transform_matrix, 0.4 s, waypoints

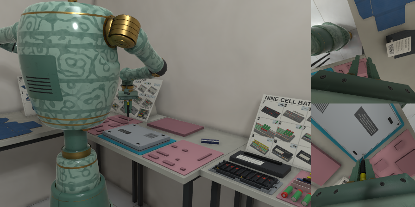R 439 -3 116, 0 0 -100, -65 76 0, 14. L 264 387 199, 1 0 -100, 76 64 1, 22. Base. Camera -842 -786 506, 88 42 -22, 43 -90 1
right matrix: -0.762 -0.648 0.003 0.439 -0.648 0.762 -0.003 -0.003 0.000 -0.004 -1.000 0.116; gripper: 0.014
left matrix: -0.645 0.764 0.007 0.264 0.764 0.645 0.001 0.387 -0.004 0.006 -1.000 0.199; gripper: 0.022
base: 0.000 0.000 0.000

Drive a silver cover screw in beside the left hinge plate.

right matrix: -0.963 0.268 0.005 0.439 0.268 0.963 -0.004 -0.002 -0.006 -0.003 -1.000 0.116; gripper: 0.000
